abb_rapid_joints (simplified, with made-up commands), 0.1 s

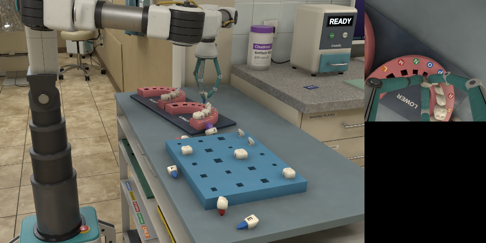R joints 86 27 -88 80 -95 88 -57, 576 -48 89, 0 0 -100, 34 -94 0, 11, tips 0 -11 199, 10 6 199, -11 7 199. Torso joints 361. Base. Camera 66 -1328 527, 29 88 -37, 95 -31 2
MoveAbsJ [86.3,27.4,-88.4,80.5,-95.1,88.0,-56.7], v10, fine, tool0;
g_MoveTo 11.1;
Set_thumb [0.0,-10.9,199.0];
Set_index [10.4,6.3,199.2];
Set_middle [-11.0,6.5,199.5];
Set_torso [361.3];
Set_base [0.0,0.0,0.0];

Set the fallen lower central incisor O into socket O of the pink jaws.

MoveAbsJ [86.3,27.5,-88.4,80.5,-95.1,87.9,-56.7], v10, fine, tool0;
g_MoveTo 0.0;
Set_thumb [0.0,0.6,195.0];
Set_index [-6.0,-1.4,192.7];
Set_middle [5.3,-3.4,192.1];
Set_base [0.0,0.1,0.0];
